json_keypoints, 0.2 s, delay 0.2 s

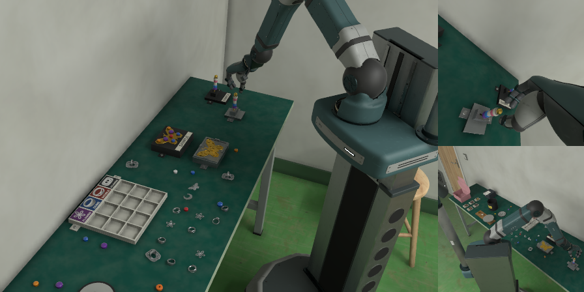R 116 -571 130, -18 -9 -98, 34 -94 2, 26, tips 15 26 125, 24 67 126, 6 67 125. Base. Camera 965 846 1083, -39 -70 -60, -89 45 6
{"arm": {"points": [137.7, -559.9, 247.4, 108.3, -548.8, 129.3, 123.9, -592.3, 130.4], "thumb": [14.7, 25.8, 124.6], "index": [23.6, 67.0, 125.6], "middle": [6.4, 67.1, 125.1]}, "base": [0.0, 0.0, 0.000]}

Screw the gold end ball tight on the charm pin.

{"arm": {"points": [149.5, -552.6, 237.3, 105.2, -550.5, 123.4, 127.3, -591.2, 123.4], "thumb": [14.6, 26.0, 124.6], "index": [23.7, 67.2, 125.6], "middle": [6.5, 67.3, 125.2]}}
